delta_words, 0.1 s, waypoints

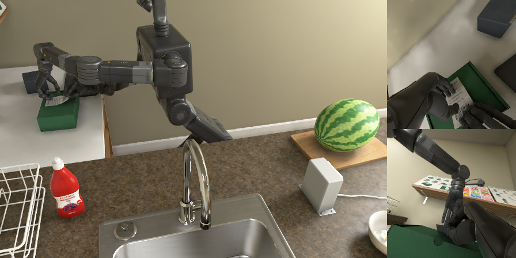R -590 796 1358, -65 33 -69, -42 -91 -4, 0, tips 15 39 124, 21 50 125, 4 52 124, -13 50 121, -27 48 109. L -647 783 1348, 42 91 9, 89 -43 18, 23, tips 15 -27 124, 21 -66 125, 4 -66 125, -12 -66 121, -27 -69 109. Base. Camera 1740, 1 59 81, 100 -2 0

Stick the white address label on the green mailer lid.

R left 1 up 1 tipaway 0 open 1t501508498i499493498m501496498r500500500l500500500 L right 0 tipaway 0 close 1t500500500i500500500m500499500r500500500l500500500
